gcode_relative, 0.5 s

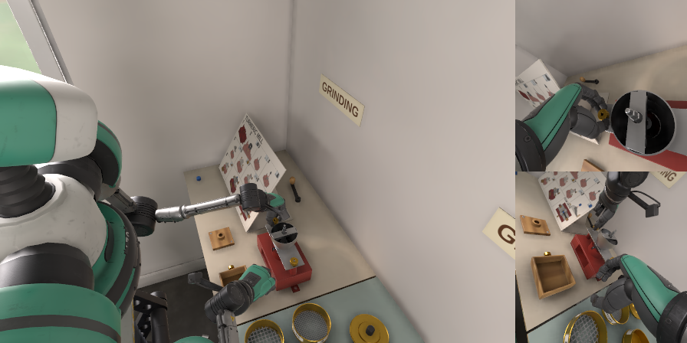R 342 6 139, 14 10 -98, 75 63 17, 35, tips 15 22 124, 23 72 125, 7 72 125, -10 41 66, -21 39 60. L 484 225 132, 2 3 -100, -82 -58 -4, 18, tips 15 -31 124, 24 -64 125, 6 -65 125, -10 -43 56, -22 -42 51. Base. Camera 220 -404 906, 24 73 -64, 94 -33 -2

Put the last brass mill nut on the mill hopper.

T1 G91 G1 X0.0 Y0.0 Z0.0 A0.0 B0.0 C0.0 S35.3
T2 G91 G1 X0.2 Y0.3 Z-6.3 A0.0 B0.1 C-7.7 S2.4
T2 M100 (index) 0.0 -1.1 0.7
